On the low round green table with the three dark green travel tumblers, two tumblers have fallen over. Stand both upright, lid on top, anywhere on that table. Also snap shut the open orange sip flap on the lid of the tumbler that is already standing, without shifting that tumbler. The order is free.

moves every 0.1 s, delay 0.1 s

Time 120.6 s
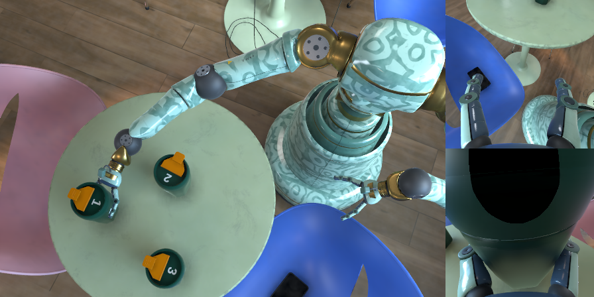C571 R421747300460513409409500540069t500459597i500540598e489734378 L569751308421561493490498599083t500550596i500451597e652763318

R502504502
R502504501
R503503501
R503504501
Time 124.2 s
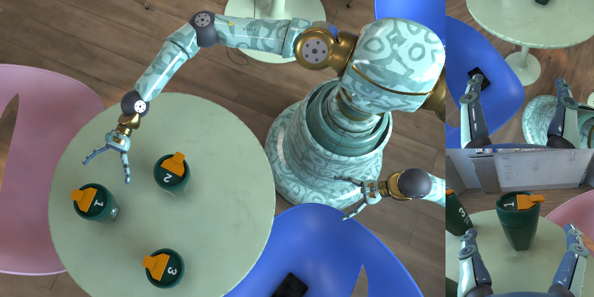C571 R429733319462528412408499539083t500443593i500556593e486718405 L569751308421561493490498599083t500550596i500451597e652763318

R502456520513501493500
R502455519513501494500
R502462517511501495500
R503473512508500496500
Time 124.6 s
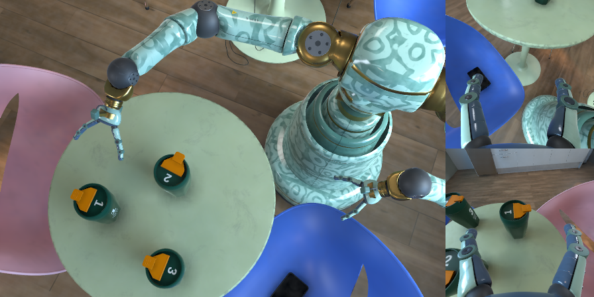C571 R429714328464548420409500541083t500443593i500556593e486712407 L569751308421561493490498599083t500550596i500451597e652763318

R503484507505499497500
hold
hold
hold
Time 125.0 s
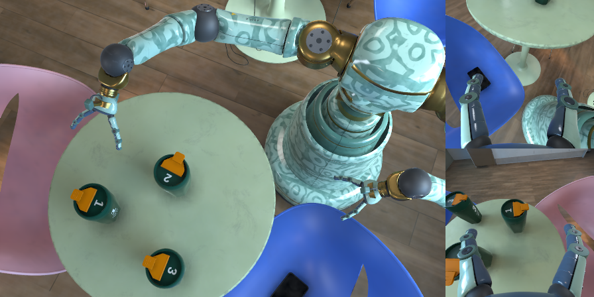C571 R429709331466554423409500540083t500443593i500556593e486711404 L569751308421561493490498599083t500550596i500451597e652763318

hold
R501499500
R501500499
hold
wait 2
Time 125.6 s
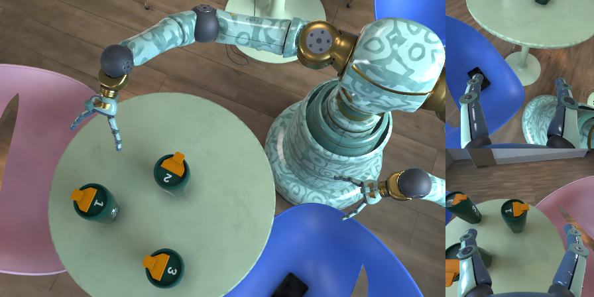C571 R429709330466554423409500540083t500443593i500556593e486711404 L569751308421561493490498599083t500550596i500451597e652763318

hold
hold
hold
hold
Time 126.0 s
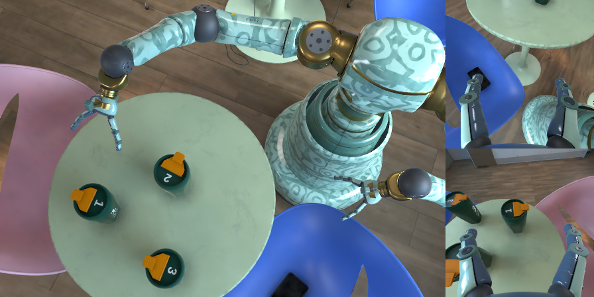C571 R429710330466554423409500540083t500443593i500556593e486711404 L569751308421561493490498599083t500550596i500451597e652763318

hold
hold
hold
hold
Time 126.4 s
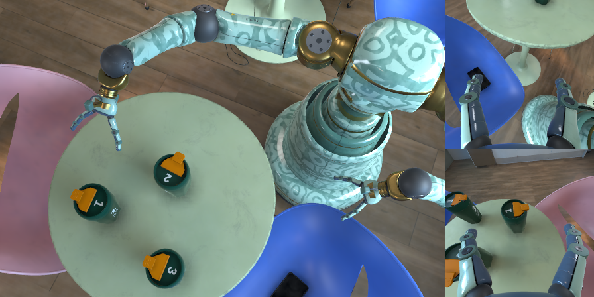C571 R429710330466554423409500540083t500443593i500556593e486711404 L569751308421561493490498599083t500550596i500451597e652763318

done
